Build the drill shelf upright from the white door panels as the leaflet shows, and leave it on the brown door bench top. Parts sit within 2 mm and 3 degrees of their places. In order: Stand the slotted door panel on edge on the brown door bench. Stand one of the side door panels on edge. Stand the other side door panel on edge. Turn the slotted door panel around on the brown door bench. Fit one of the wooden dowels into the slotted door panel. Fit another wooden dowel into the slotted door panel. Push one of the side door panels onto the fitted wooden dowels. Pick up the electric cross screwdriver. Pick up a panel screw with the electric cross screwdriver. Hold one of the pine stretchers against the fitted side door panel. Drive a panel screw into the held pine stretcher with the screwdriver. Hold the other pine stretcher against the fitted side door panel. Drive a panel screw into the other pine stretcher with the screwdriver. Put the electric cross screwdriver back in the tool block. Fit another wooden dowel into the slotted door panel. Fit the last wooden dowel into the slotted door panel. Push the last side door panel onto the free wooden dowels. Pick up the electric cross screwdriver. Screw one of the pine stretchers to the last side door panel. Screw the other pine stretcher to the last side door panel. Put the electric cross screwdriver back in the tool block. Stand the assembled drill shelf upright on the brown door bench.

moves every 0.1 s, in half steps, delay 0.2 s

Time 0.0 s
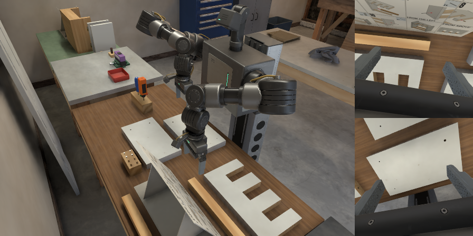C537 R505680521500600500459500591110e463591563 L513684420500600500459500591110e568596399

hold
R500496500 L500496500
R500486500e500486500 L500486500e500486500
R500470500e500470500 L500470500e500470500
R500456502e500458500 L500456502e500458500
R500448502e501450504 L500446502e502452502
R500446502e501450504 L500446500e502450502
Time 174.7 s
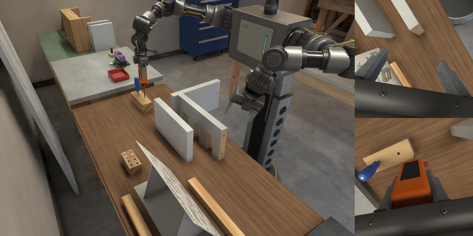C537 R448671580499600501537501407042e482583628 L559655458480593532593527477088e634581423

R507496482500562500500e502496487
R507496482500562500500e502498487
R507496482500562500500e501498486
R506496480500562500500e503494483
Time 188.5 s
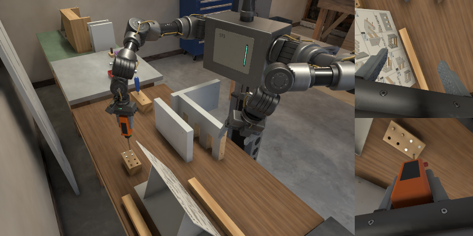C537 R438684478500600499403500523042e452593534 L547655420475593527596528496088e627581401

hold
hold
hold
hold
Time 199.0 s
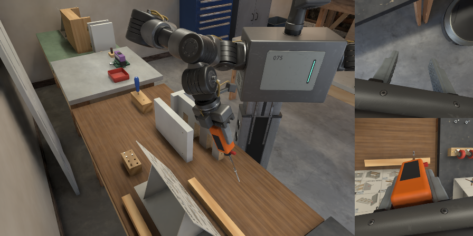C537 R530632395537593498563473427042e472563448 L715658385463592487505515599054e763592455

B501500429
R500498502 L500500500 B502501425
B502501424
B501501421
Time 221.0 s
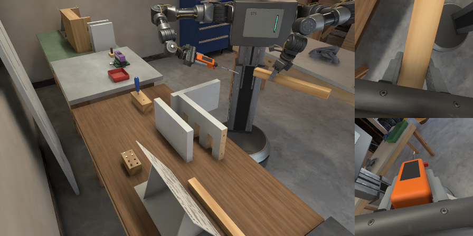C537 R541652588594535500484544412042e471603652 L623660550475594522567500575038e698578553

B486500500
B493500500
B498500496
B500500484
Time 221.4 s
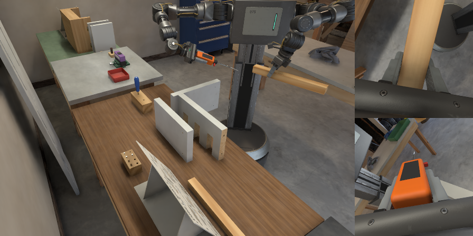C537 R542652597594535500483544412042e472603662 L624660559475594522567500574038e700578562

B500500467
R497498505 L497498505 B500500451
R494498509 L495496507 B500500441
L495496505 B500500437
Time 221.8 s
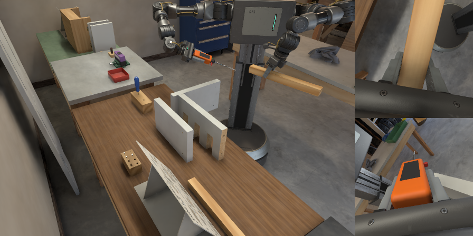C537 R537652602593535494478545413042e471603670 L616660559476594525572500570038e694578560

B500500441
B500500451
B500500466
R506496497 B500500483
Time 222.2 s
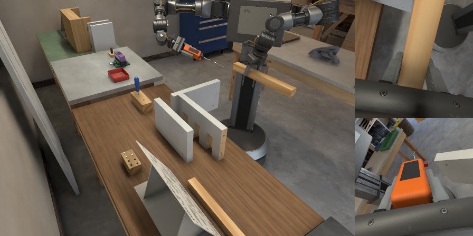C537 R524652620591535478464545418042e472603701 L595660564481594528582500557038e670578551

R506496497 L506498497
L506498497
hold
hold
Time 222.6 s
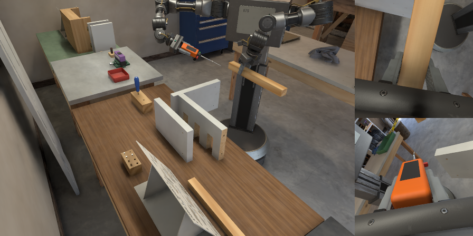C537 R521652627590535473458544421042e474603711 L588660567483594529586500552038e662578549

L500498502
hold
hold
hold
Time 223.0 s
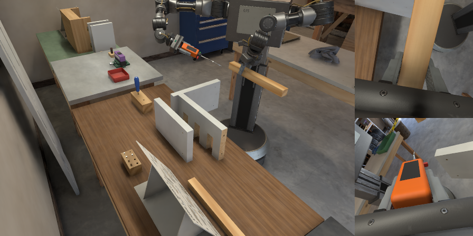C537 R521652627590535473459545421042e474603711 L589660566483594529586500552038e662578549

R504510511 L502512502
R507526525502502498500 L501530504
R509550547503506493500 L501558506
R512568563504506491500 L501580508
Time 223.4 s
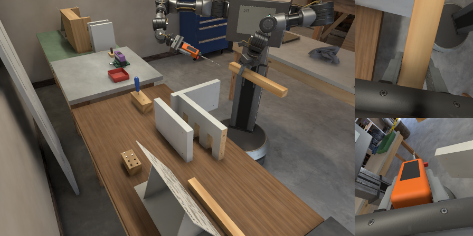C537 R522653628590535473458545421042e474603711 L589662566483594529586500552038e662579548

R515586579506508491500 L504604509
R518596586508508490500 L504618509498498500500
R521600592508508488500 L504626509e485586495
R519600590508508488500 L504626509e481584497
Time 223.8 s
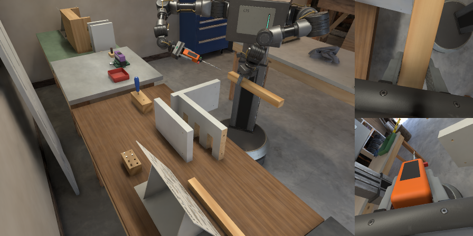C537 R524668641590531470457550425042e476607718 L589679568483594529586500551038e660589547

R516594585508510488500 L502612510e480576504
R512584573512514486500e505528503 L501596508498498498500e481564510
R506568554516518479500e504536501 L503570506e485546507
R501552536519524472500 L503546504e493530505
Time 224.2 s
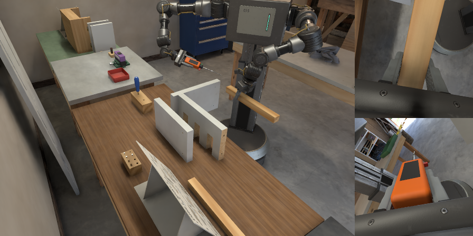C537 R528688658590525465457558430042e477611722 L589704570482594529585500552038e657607546

R495534517522530465500 L502522502e496514503
R492518500525532463500 Le500504502
R494514491527532460500
R499514486529534458500
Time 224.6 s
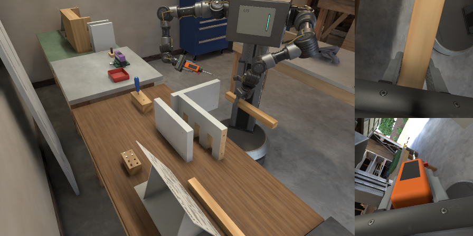C537 R528698664587512452460575447042e478619722 L589712571482594529585500553038e655614547

R509518484528536456500
R513522481527536458500
R510534476525534461500
R499548472524530463500
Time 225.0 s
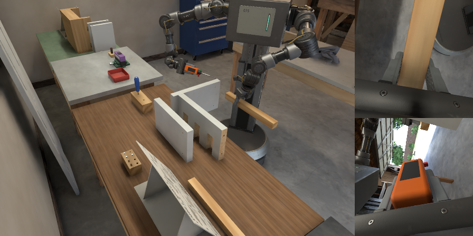C537 R528701661575500434475592470042e481631722 L589712571482594529585500553038e655614547

R483568465520526468500
R470586459517522472500
R463594454512516479500e580614503
R461592456509514484500e586606504
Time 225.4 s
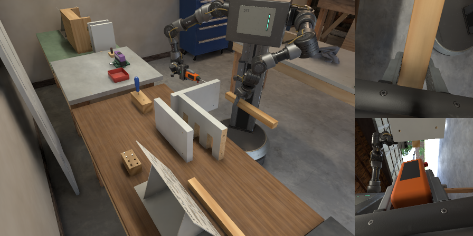C537 R526713656561495421493599488042e489648724 L590712571482594529585500553038e655614547

R465574468508512490500e571580501
R476550478507508493500e548550495
R485524485e522522496
Re506508499
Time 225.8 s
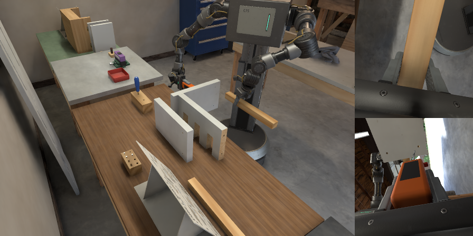C537 R519729649553494416503600495042e505669724 L589712571482594529585500553038e655614547

hold
hold
hold
hold
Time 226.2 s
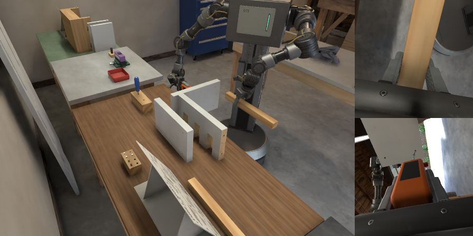C537 R518732648553494415504600496042e507672723 L589712571482594529585500553038e655614547

hold
R500498498 L500500500
hold
hold
hold
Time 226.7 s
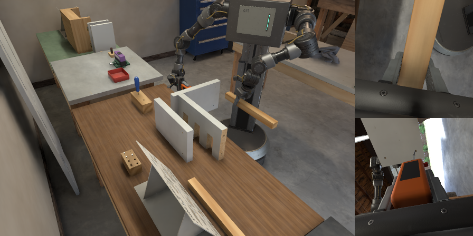C537 R518732648553494415504600496042e507671723 L589712571482594529585500553038e655614547

R504498499 L493504497
R507498497498502500500 L485514495498500500500
R511498492 L470528493
R515500491 L460538491
R518500488498500500500 L449548487496500501500
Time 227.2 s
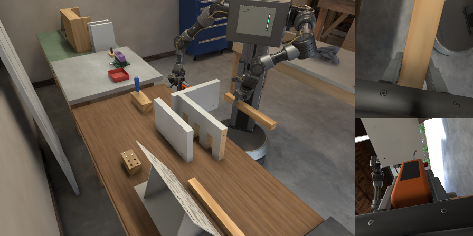C537 R519732647552494415503600495042e507671723 L587715570482594529585500553038e654616548

R519500490e499496504 L444552486
R515498491e497496507 L445552490
R509498496e499498504 L454544492
Re500500502 L465534498
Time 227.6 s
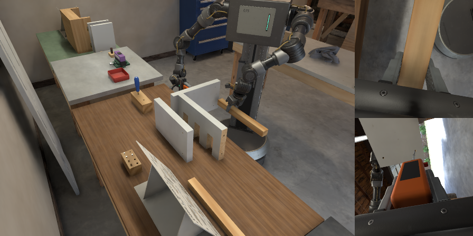C537 R522732645552494415503600494042e507671723 L577725568482594529585501552038e643623554

L476524501496500501500
L489514504
L494506503
hold
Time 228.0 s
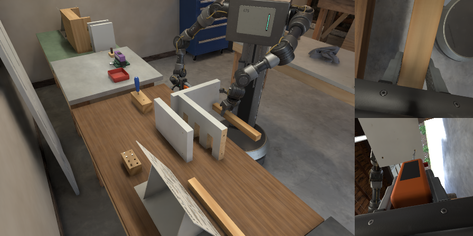C537 R523732644552494415503600495042e507671723 L570731568481594528585501552038e634629561

R502498500
hold
hold
L502498500
hold
R500498502
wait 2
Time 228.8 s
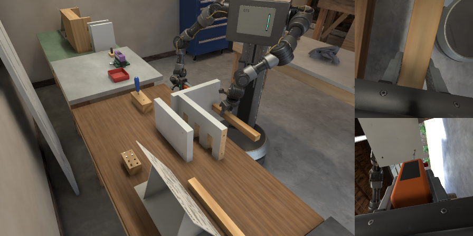C537 R523732644552494415503600495042e507671723 L570732568481594527585502552038e634630561

hold
R504498497 L500498502
R507498493 L499498506
R508498490 L498500509
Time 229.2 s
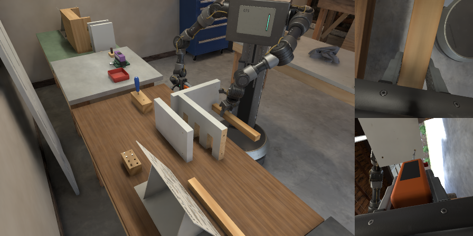C537 R523732645552494415503600495042e507671723 L570732568481594527585502552038e634630561

R506498491 L497500507500498500500
hold
hold
hold
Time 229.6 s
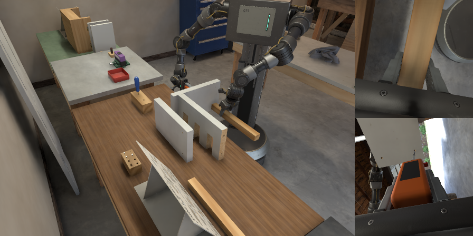C537 R524732643552494415503600495042e506671722 L569732570481594528585502553038e633631562

hold
R502498500
hold
R503498495498500498500
R505496495
R505496493
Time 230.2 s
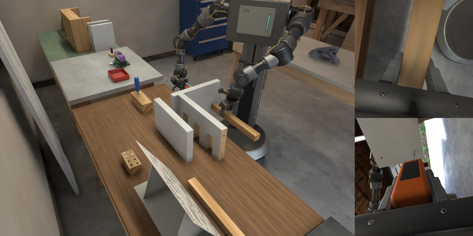C537 R524732643552494415503600495042e506671722 L569732570480594528585502553038e634631562

R505498493500500500500
R505498493
R508496490
R502498500 L502498500
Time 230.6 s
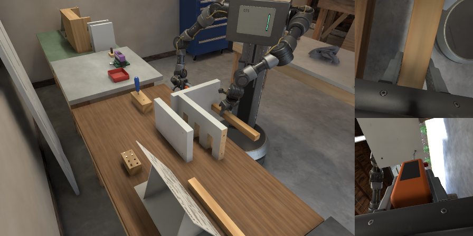C537 R525732642552493415504600494042e506671722 L569732570480594528585502553038e634631562

R502500500
hold
hold
hold
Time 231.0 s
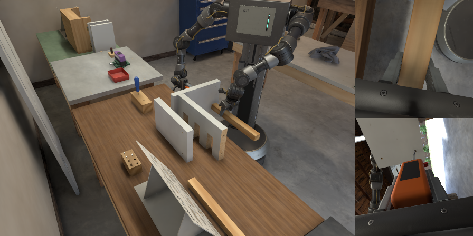C537 R525732641552493415504600494042e507671722 L569732570480594528585502553038e634631561

hold
hold
R500500500500500500500
hold
hold
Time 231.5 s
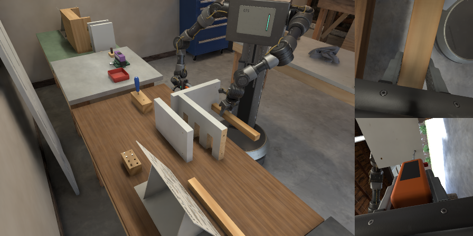C537 R525732641552493415504600494042e507671721 L569732570480594528585502553038e634631561

R502498502
R502500502
hold
R502498500
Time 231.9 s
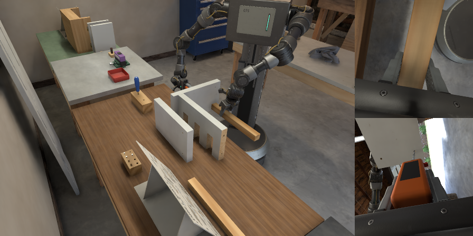C537 R525733641552493415504600494042e507672721 L569732570480594528585502553038e634631561

R504498497
R505498495500500500500
R505498493
R505496493502500502500
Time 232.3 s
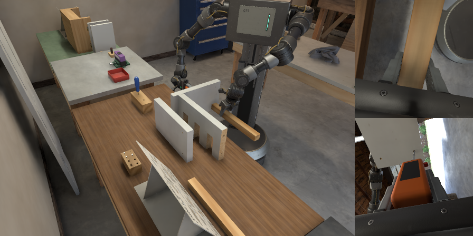C537 R525733641552493415503600494042e507672721 L569732570480594528585502553038e634631561

R505494493
R505492493502500502500
R507492493502500502500
R507492493503500504500
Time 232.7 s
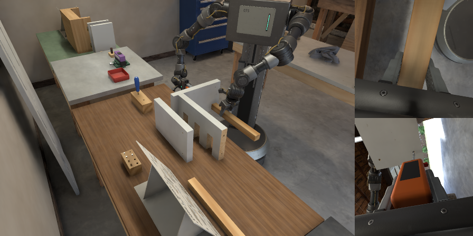C537 R526732639552495415503600496042e505670721 L569732570480594528585502553038e634631561

R505492493505500503500
R505492493
R507492493502500502500
R507492493502500502500
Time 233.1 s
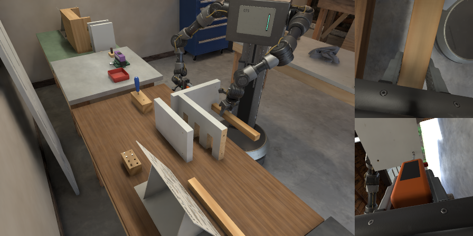C537 R527731638552498415501600499042e502667720 L569732570480594528585502553038e634631561

R505494493
R507496493
R507498493
R505498493
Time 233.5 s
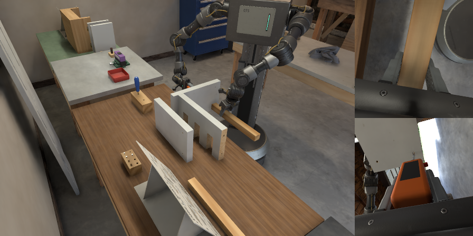C537 R528730636552500415500600500042e500665720 L569732570480594528585502553038e634631561

R503498495
hold
R502498498
hold
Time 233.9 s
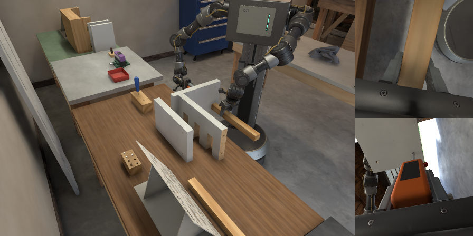C537 R529730635552500415500600500042e500666719 L569732570480594528585502553038e634631561

hold
hold
R502498500 L500498502
R504498497 L498498502
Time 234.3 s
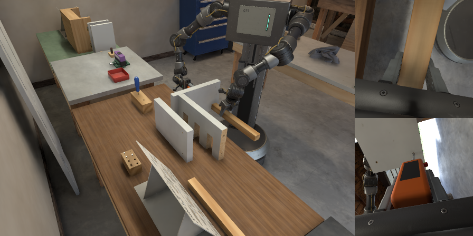C537 R529730635552500415500600500042e500666719 L569732570480594528585502553038e634631561

R505498493 L497498507
R506498491 L496498509
R506498491 L492498512
R508498490 L490498514
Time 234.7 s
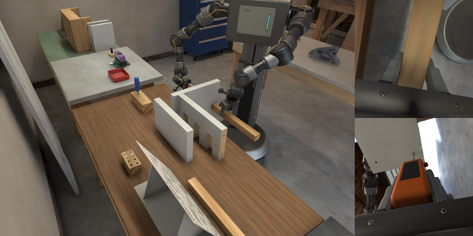C537 R529730634552500415500600500042e500666719 L569732570481594528585502553038e634631562

R510498488 L489498516
R510498486 L487500519
R510498486
hold
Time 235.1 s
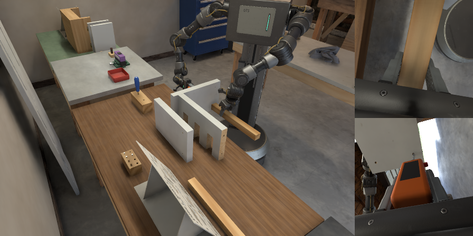C537 R529730634552500414500600500042e500666719 L569732570481595526584502553038e633631562

hold
hold
R513498483
R515498481
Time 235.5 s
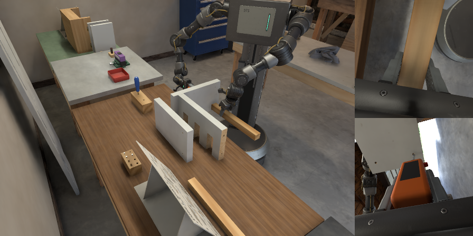C537 R529730634552500415500600500042e500666719 L569732570482595527585502553038e633631562

R516498479
R516496477
hold
R516496479
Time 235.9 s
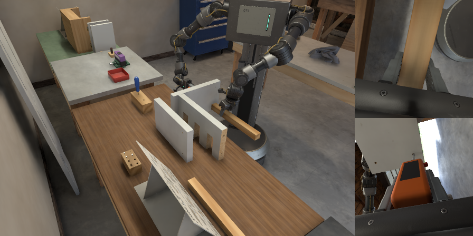C537 R530730633552500414499600500042e500666718 L569732569482595526585501553038e633630562

R516498479
R516498479
R516498477
hold
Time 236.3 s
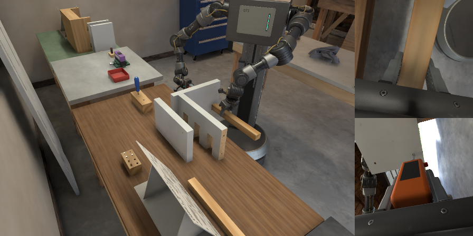C537 R530730632552500414499600500042e500666718 L569732569482595526584501553038e633630562

R516496477
hold
R516498477
hold
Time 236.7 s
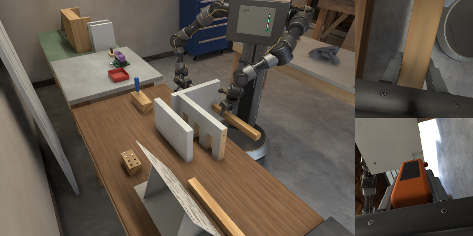C537 R530730632552500414499600500042e500667718 L570732569482595526584501554038e633630562

R516498477
hold
R516496477
hold
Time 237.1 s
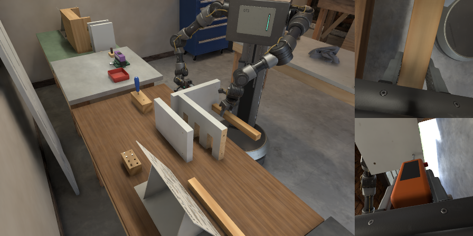C537 R531730631552500415499600499042e500667717 L570732569483595526584501554038e633630562

R516498477
R516498477
hold
R516496477
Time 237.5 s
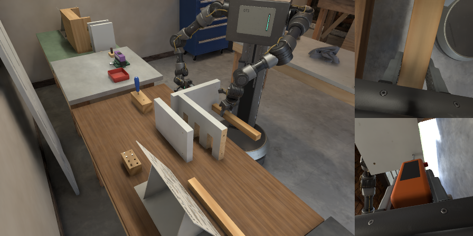C537 R531730631552500415499600499042e500667717 L570732569483595526584501554038e633630562

hold
R516498477
R518498476
hold
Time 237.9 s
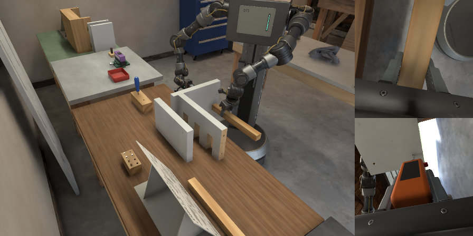C537 R531730631552500415499600499042e500667717 L570732569483595526584501554038e633630562

L481498528
hold
R516498477
hold
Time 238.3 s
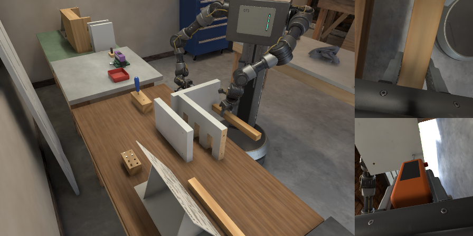C537 R532730630552500414499600499042e500667717 L570732569483595525584501554038e633630562

R518496476
hold
hold
R518498474
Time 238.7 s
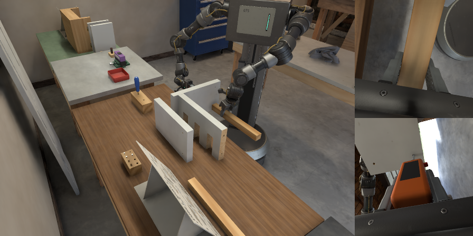C537 R532730630552500414499600499042e500667717 L570732569483595525584500554038e632630562

hold
R518498476504500497500
hold
hold
